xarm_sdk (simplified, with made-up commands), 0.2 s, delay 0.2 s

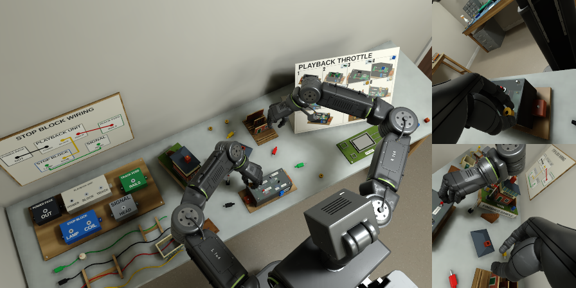R 500 -268 1039, -1 -1 -100, 51 86 -2, 8, tips 13 25 104, 13 54 105, 5 36 63, -8 34 56, -17 33 50. L 416 -87 928, 0 0 -100, 84 54 0, 7, tips 13 -28 105, 21 -48 105, 5 -48 105, -9 -36 47, -18 -35 43. Base. Camera 67 393 2256, 37 -32 -87, -64 -77 2
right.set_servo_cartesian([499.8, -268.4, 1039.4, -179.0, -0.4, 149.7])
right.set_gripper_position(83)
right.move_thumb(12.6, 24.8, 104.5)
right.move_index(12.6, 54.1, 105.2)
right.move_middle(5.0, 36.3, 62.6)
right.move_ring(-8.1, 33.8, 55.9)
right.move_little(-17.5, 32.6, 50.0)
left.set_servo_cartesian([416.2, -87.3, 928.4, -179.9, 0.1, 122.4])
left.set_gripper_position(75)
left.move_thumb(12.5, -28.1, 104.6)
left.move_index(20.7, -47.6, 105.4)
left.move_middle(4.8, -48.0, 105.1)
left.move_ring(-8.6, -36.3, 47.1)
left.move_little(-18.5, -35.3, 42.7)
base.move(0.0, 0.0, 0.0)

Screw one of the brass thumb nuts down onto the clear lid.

right.set_servo_cartesian([499.6, -268.1, 1039.5, -178.9, -0.4, 149.7])
right.move_thumb(12.7, 24.8, 104.5)
right.move_index(12.3, 54.0, 105.3)
right.move_middle(4.9, 36.2, 62.4)
right.move_ring(-8.2, 33.8, 55.3)
right.move_little(-17.9, 32.5, 49.4)
left.set_servo_cartesian([417.0, -87.1, 929.7, -180.3, -0.2, 129.1])
left.set_gripper_position(103)
left.move_thumb(13.0, -27.5, 104.6)
left.move_index(20.6, -49.4, 105.5)
left.move_middle(4.9, -49.9, 105.4)
left.move_ring(-8.7, -36.5, 47.1)
left.move_little(-18.2, -35.3, 42.7)
